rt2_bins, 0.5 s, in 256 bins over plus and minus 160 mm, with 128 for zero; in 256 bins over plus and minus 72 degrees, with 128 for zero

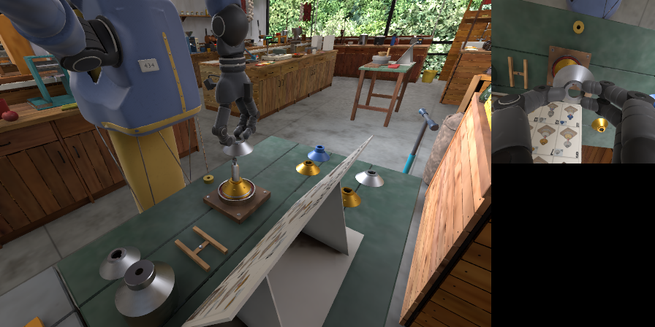R 624 -129 198, -1 1 -100, -7 100 1, 24, tips 0 -23 158, 15 23 160, -15 23 160. Base. Camera 977 -547 452, -53 67 -52, 80 60 -3

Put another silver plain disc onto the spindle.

0 130 116 88 127 128 112 240 128 128 128 128 128 128 128 128 128 128 128 128
